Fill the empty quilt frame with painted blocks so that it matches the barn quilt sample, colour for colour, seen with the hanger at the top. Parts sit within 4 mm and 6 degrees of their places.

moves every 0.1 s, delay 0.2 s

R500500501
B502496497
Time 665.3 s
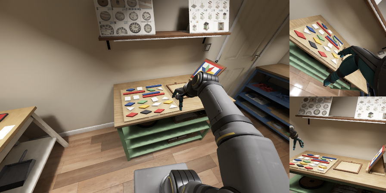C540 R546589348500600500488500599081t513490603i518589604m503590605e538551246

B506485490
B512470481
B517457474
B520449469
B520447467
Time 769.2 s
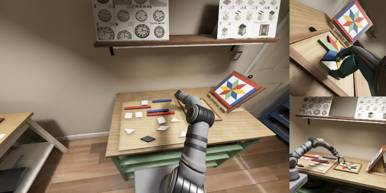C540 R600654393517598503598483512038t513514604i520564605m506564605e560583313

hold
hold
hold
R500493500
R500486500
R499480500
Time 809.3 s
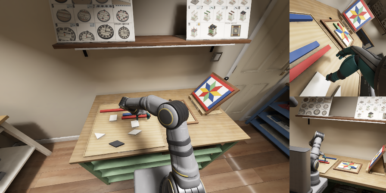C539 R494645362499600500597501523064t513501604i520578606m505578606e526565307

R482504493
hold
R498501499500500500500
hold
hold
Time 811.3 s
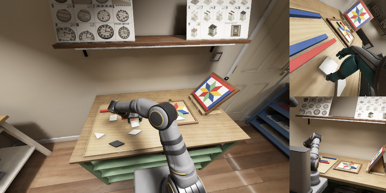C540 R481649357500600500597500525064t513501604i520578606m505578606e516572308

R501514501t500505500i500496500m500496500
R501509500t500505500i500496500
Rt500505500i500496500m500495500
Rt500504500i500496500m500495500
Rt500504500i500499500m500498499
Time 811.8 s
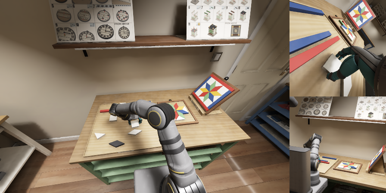C540 R481655358500600500597500525057t513505604i520574606m505575606e515574310

Rt500508500i500497500m500498499
Rt500510500i500496500m500497499
hold
Rt501510500i499495500m500495500
Ri499494500
R501499500
R501493500t501509499m500495499
R501486500
R501480501
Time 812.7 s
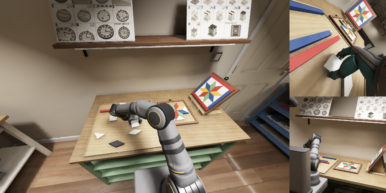C540 R481656358500600500597500525051t513508605i520572605m505572605e515574310

R503478502e506493496
R506480504
R511485508
R522490516500501500500
R534494526500502500500
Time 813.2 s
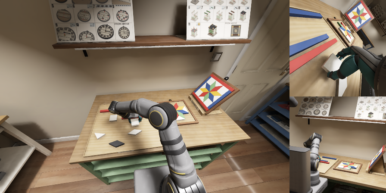C540 R481649358500600500597500525051t513508604i520572606m505572605e516572309

R548497537500503500500
R559499545500503500500
R567500550501504500500e526506512
R571500553501504500500
R572499554501504500500
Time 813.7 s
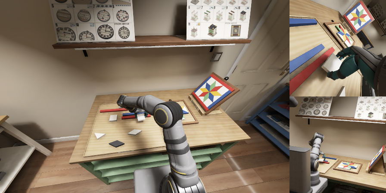C540 R494647369500600499597500523051t513508604i520572606m505572605e522571310

R573499555501504500500
R572500553
R570502552500503500500t499510500i500495500m500496500
R564505547500503500500
R556508541500503499500
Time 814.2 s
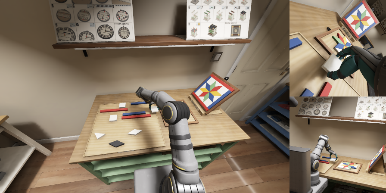C540 R522647390500600500598500517051t513508604i520572606m505572605e531577316

R541508530501502499500
R528507520
R515504511
hold
Rt502510499
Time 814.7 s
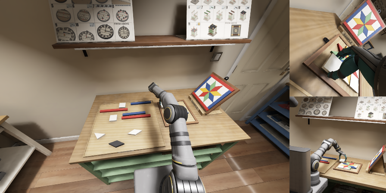C540 R542649405500600499599500514051t512508605i520572606m505572605e535589323

R501500501
hold
hold
hold
R499504500500502501500
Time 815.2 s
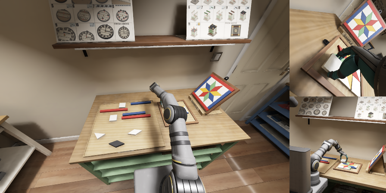C540 R544650406500600500599500514051t513508605i520572606m505572605e535590324

R499508500
R499511500500503501500
R499512500
R500510499
R500509498
R501506496
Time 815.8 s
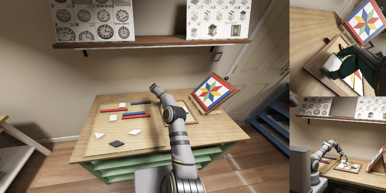C540 R543653406500600500599500512051t513508605i520572606m505572605e534592325

R501503496t500507500i500496500m500496500
Rt500502500i500499500m500499500
Rt500499500i500501500m500501500
R500499499t500499500m500502500
Rt500498500i500502500m500502500
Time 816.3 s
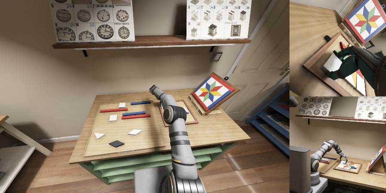C540 R543655405500600500599500511052t513508605i520572606m505572606e535592325

Rt500498500i500503500m500503500
Rt500498500m500502500
Rt500498500i500501500m500501500
Rt500498500
R500499500501500497500e500501501
